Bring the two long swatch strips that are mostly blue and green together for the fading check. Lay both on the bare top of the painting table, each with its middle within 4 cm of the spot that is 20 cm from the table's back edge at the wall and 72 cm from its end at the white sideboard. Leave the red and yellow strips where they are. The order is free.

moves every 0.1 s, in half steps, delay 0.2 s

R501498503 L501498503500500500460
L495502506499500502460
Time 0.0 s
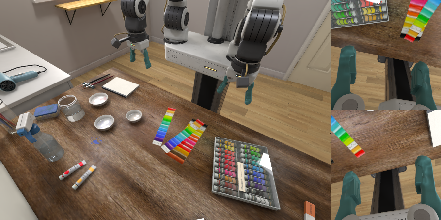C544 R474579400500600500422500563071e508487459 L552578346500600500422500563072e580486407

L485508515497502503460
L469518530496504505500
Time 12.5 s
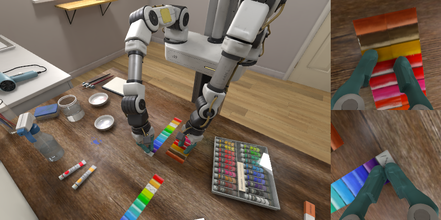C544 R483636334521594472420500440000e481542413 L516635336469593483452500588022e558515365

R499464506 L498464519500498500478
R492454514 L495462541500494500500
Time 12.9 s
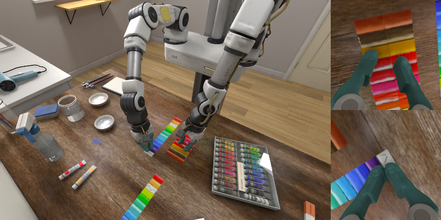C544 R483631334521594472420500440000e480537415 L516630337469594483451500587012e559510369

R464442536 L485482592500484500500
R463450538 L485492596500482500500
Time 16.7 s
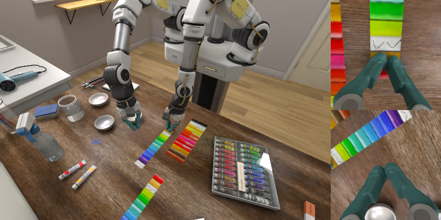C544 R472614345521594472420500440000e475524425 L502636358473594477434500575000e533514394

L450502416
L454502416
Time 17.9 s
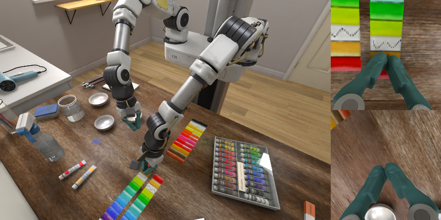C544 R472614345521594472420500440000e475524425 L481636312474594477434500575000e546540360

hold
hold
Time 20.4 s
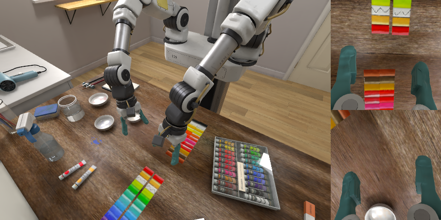C544 R472614345521594472420500440071e475523425 L498611316473594477434500575072e561513365

done
